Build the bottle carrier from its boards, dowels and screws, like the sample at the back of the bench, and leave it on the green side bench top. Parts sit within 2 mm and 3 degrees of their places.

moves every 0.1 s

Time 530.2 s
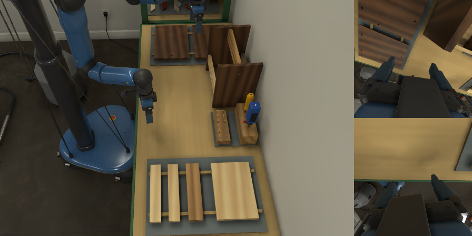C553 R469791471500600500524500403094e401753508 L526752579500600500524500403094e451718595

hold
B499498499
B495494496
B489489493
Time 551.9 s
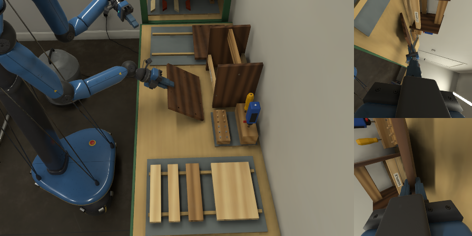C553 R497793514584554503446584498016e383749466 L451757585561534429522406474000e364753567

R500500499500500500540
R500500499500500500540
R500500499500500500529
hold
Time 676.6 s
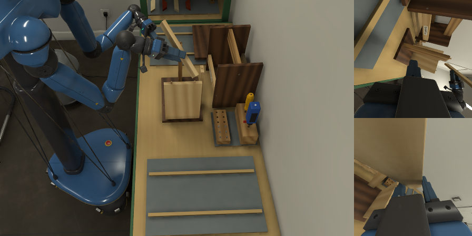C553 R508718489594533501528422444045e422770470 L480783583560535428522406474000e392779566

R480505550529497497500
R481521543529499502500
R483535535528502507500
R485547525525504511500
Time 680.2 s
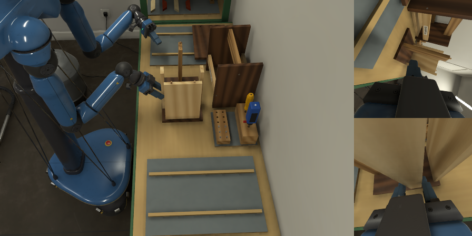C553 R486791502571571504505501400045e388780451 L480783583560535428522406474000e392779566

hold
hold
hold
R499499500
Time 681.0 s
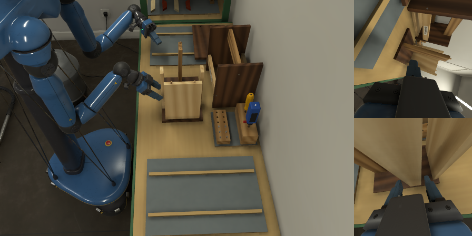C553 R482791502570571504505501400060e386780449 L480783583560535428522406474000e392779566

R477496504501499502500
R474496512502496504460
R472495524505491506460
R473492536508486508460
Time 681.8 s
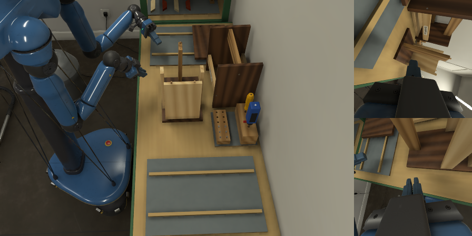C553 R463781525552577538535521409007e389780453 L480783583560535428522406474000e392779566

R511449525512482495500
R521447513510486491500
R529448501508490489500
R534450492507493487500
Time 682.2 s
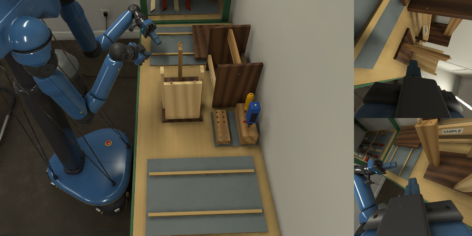C553 R471757533546563563561530426000e401778461 L480783583560535428522406474000e392779566

R537454483505496485500
R538457476503498485500
R538461470501500485500
R538466465499501485500 L502500501500499500540
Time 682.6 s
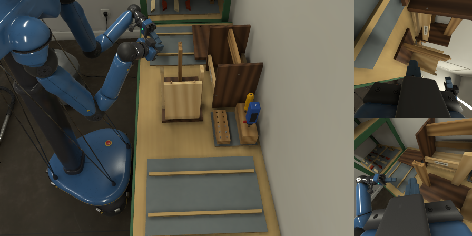C553 R487738523555548568569519430000e413774463 L480783583560535428522406474000e392779566

R536470460498502486500 L508501504499497500540
R535475456496503487500 L516502508499493499540
R533481453495503488500 L528504515499487499540
R531486450494502489500 L539506522498481498540
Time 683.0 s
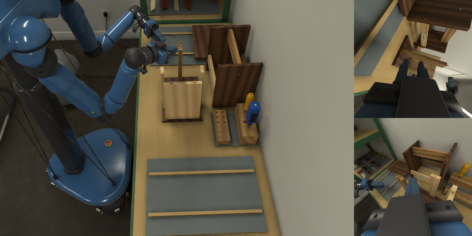C553 R501728507565541564570503428000e423771458 L485784585566533433524406477028e393779567

R528494448493501492500 L548509530497477498540
R524504448492500495500 L551511537498473497500
R519515450493497498500 L550512542499471497500
R512526454494494501500 L546513543499470497500
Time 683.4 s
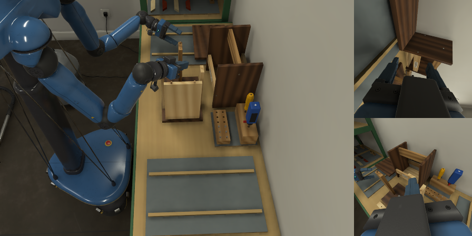C553 R513728482568541561570487430000e427770448 L508789601589528464527404491075e397778569

R502537461496491505500 L539513541500472496500
R494543471498488508500 L530514537501475496500
R488542481501487509500 L520515529501481497500
R486537490502489509500 L511514519500488498500
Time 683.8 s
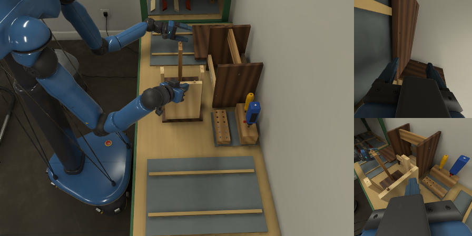C553 R512745468553548570582493443000e423771441 L522796617597523497523403499075e402777570

R488527496502492507500 L505510509500494499500
R492515500502494504500 L501507503500497500500
R496507500
hold
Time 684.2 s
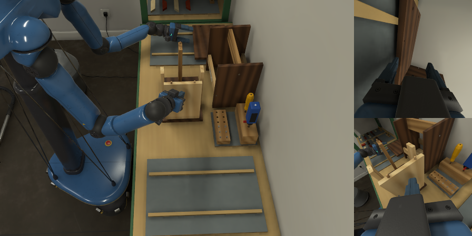C553 R508754467543550576587500451000e421772440 L524799619597523502523403501075e402777571

hold
hold
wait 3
L501502500
L503505500
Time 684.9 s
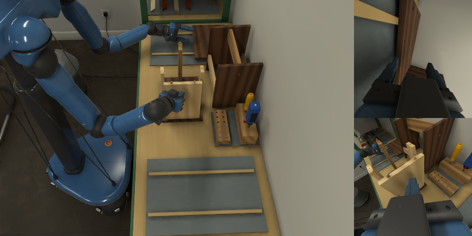C553 R508754467543550576587500451000e421772440 L524799619597523502523403501075e402777571

L506508500
L508511501
L510509501
L511506500501501500500
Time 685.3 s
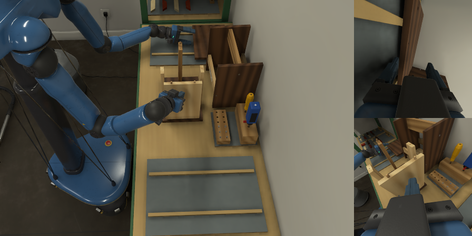C553 R508754467543550576587500451000e421772440 L527803619597523502523403501075e406776572

L509503500
L508500501500500500500
L505500500
L503500500
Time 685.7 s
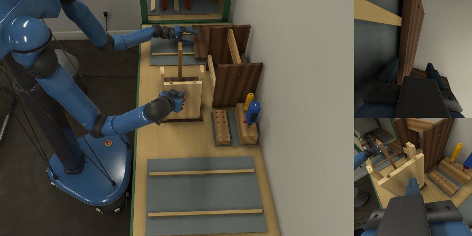C553 R508754467543550576587500451000e421772440 L531804619597523502523403500075e409774574

hold
L501499500
L500499500500500500460
L500499500500500500460
L500499500500500500460
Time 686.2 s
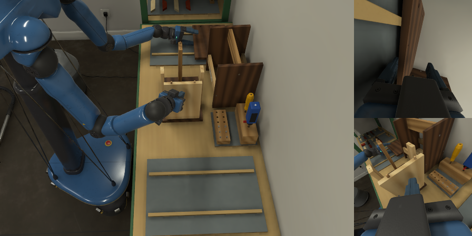C553 R508754467543550576587500451000e421772440 L531804619597523502523403500075e409774574

hold
L500499500500500499460
L500498500500500499460
L500498500500500500460
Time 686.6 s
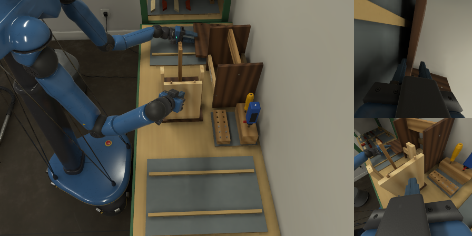C553 R508754467543550576587500451000e421772440 L531804619597522502522403501035e409774574

hold
hold
hold
hold
hold
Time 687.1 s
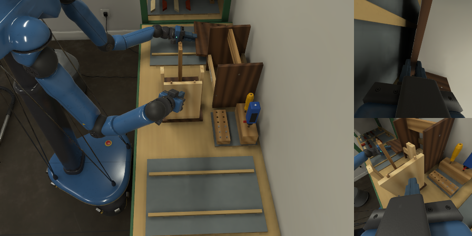C553 R508754467543550576587500451000e421772440 L531804619597522502522403501016e409774574

hold
hold
L497495499500500502500
L493489499500500504500
L488481498500500508500
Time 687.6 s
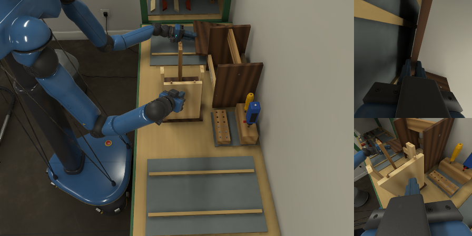C553 R508754467543550576587500451000e421772440 L530801619596526502526404501016e408775573

L484473498500500512500
L483467499500500516500
L484466500500500519500
L488467501500500521500
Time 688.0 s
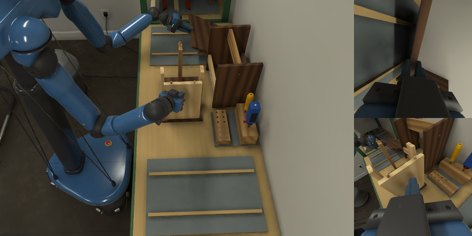C553 R508754467543550576587500451000e421772440 L523789618588547502547412501016e407775573

L491468501500500522500
L494470500500500522500
L497473500500501522500
L500475500500501522500
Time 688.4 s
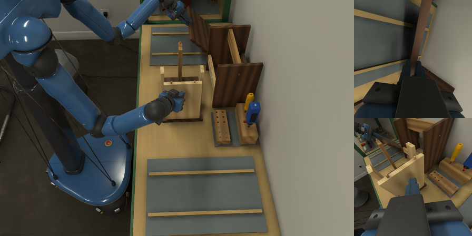C553 R508754467543550576587500451000e421772440 L521776619565576501576435502016e420769580

L504477500500501522500
L510480499500501521500
L514483499500501519500
L513488500500501514500
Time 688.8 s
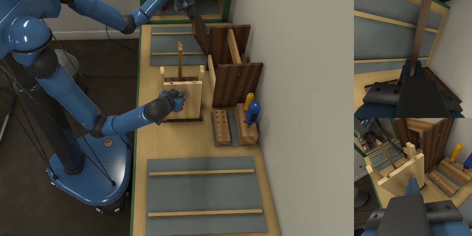C553 R508754467543550576587500451000e421772440 L526769619539592501592461502016e439755586

L509493500500500509511
L504496500501500504500
hold
hold
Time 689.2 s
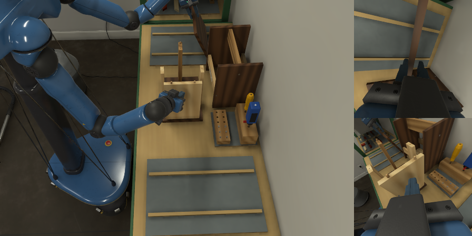C553 R508754467543550576587500451000e421772440 L527767619534594501594466502027e444750587

hold
L501501500
L502503500
L502505499
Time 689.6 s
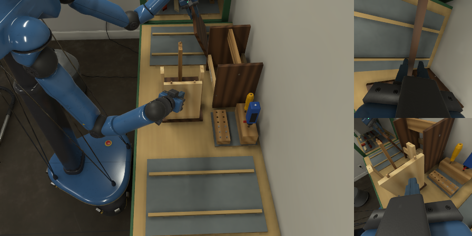C553 R508754467543550576587500451000e421772440 L528768619534594501594466502027e444750587

L502507500
L502508500
L503508500
L503506500
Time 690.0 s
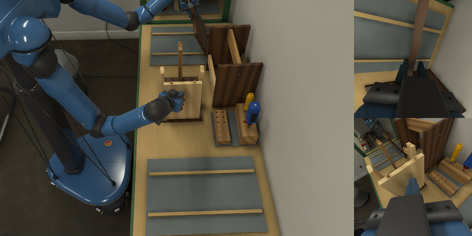C553 R508754467543550576587500451000e421772440 L529771619534594501594466502027e444750586

L501503500500500500473
L500501500
L500500500
hold
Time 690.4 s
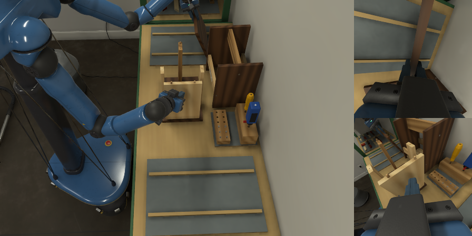C553 R508754467543550576587500451000e421772440 L529772619535594501594465502017e444751586

hold
hold
hold
hold
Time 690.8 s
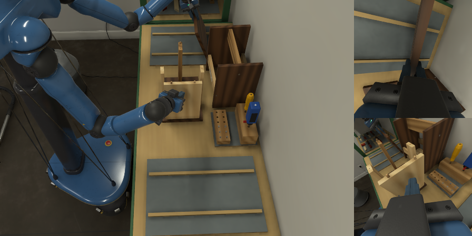C553 R508754467543550576587500451000e421772440 L529771619536593501593464502016e443751586

hold
L499497500
L499493500
L500484499501501501500
L501476497503503499500
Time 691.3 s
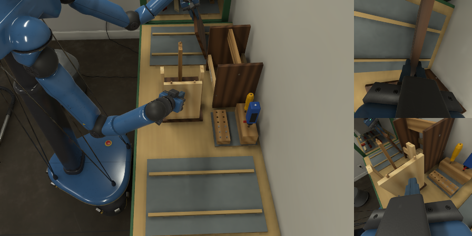C553 R508754468543550576587500451000e421772440 L529769619533594501594467501016e445749587

L501472493507507496500
L501472489511510495500
L502476485515513494500
L503479483518515494500
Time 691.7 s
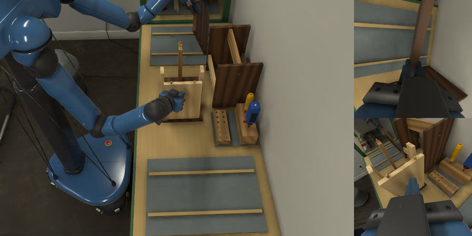C553 R508754467543550576587500451000e421772440 L530759615539591511591463482016e446750583

L502481482520515494500
L501480482521515494500
L498480482522514495500
L497478482523514496500
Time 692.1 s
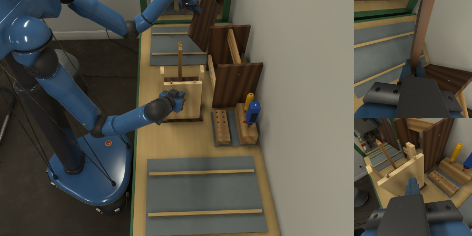C553 R508754467543550576587500451000e421772440 L531751607550581530581468451016e443756573

L495478481524513496500
L494478480524512497500
L492478478524512498500
L491477477524512498500
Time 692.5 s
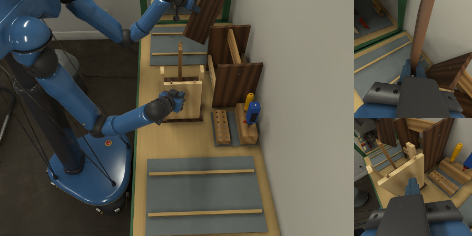C553 R508754467543550576587500451000e421772440 L528742599560565546568489428016e438762564

L489479475524511498500
L488479473524511499500
L487481472525511500500
L486482470525511500500
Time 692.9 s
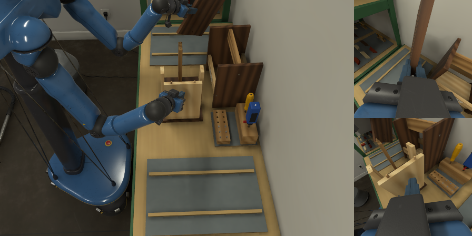C553 R508754467543550576587500451000e421772440 L524734587569546556554518418016e430767556

L485485468525511501500
L484486466525511501500
L484489464525511502500
L484490462524512502500
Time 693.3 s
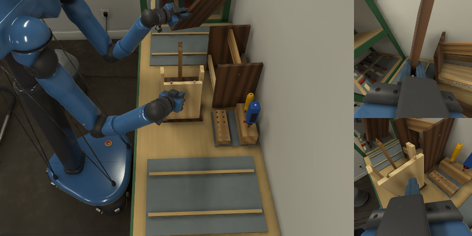C553 R508754467543550576587500451000e421772440 L517729572577527557539550423016e419772550

L484493461524512502500
L483495460524512502500
L483498458524513502500
L483500457524514502500
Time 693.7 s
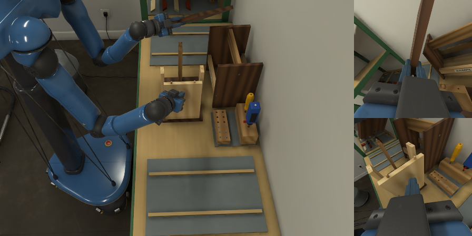C553 R508754467543550576587500451000e421772440 L511727557586514550524574437016e406776548

L481503456523514502500
L480506455523514501500
L480508454523515501500
L479511454522515501500
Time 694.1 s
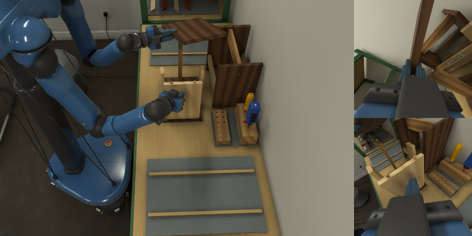C553 R508754467543550576587500451000e421772440 L501730535595502530508594468016e393779551

L478514455521515500500
L478516458519515500500
L481517467515512500500
L486517477510508499500
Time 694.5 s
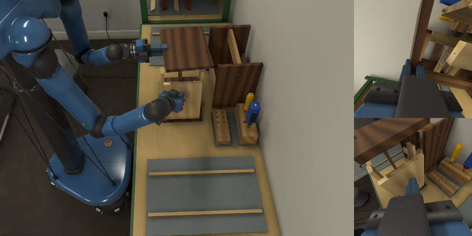C553 R508754467543550576587500451000e421772440 L493736518599499510502600492016e383780558

L492516487506505499500
L497513494
L499508499
L499504500500500498500
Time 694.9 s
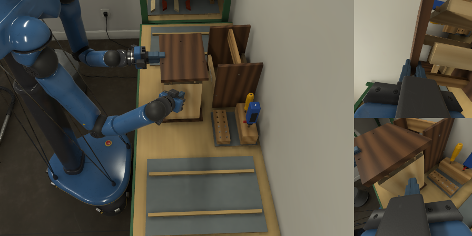C553 R508754467543550576587500451000e421772440 L490743513600500504500600500016e380779561

L499501500500500497500
hold
hold
hold
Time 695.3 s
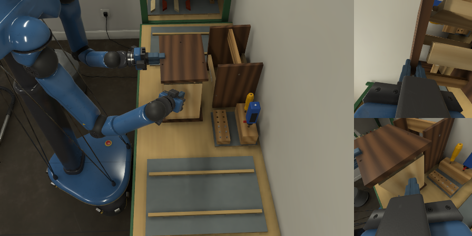C553 R508754467543550576587500451000e421772440 L489745513600499504501600500016e379779562

L500497501500500497500
hold
hold
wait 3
L499496500
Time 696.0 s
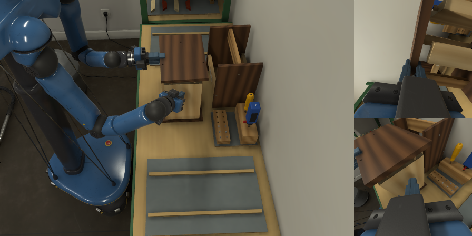C553 R508754467543550576587500451000e421772440 L490745513600498504502600500016e379779562

hold
L499497500500500497500
hold
hold
